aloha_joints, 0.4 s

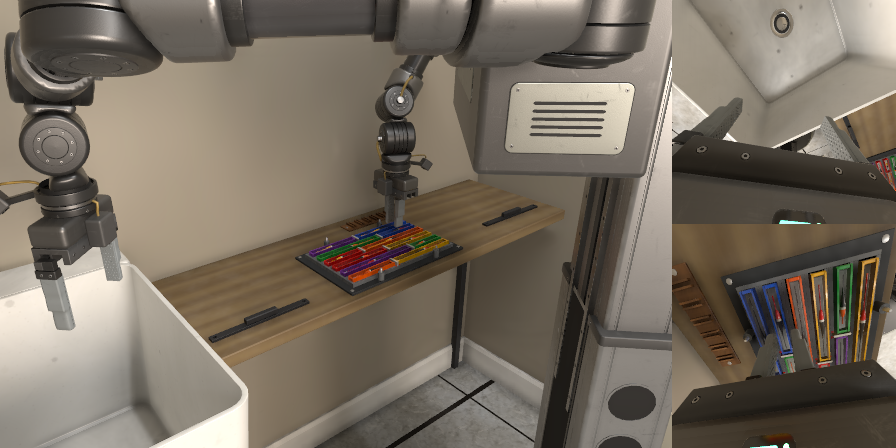R joints 55 80 -115 110 -32 -23 64, 232 -514 48, 1 0 -100, -70 71 0, 21. L joints 92 15 -112 70 -70 9 147, 608 176 226, 0 0 -100, 0 -100 0, 110. Torso joints 845. Base. Camera 200 752 597, 13 -91 -41, -99 -13 -2
[1.603, 0.258, -1.960, 1.230, -1.220, 0.154, 2.563, 1.00, 0.954, 1.398, -2.013, 1.921, -0.557, -0.400, 1.113, 0.19, 0.845, 0.000, 0.000, 0.000]

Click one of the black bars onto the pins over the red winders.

[1.604, 0.261, -1.959, 1.235, -1.221, 0.152, 2.566, 1.00, 1.047, 1.209, -2.005, 2.006, -0.737, -0.517, 1.396, 0.22, 0.845, 0.000, 0.000, 0.000]
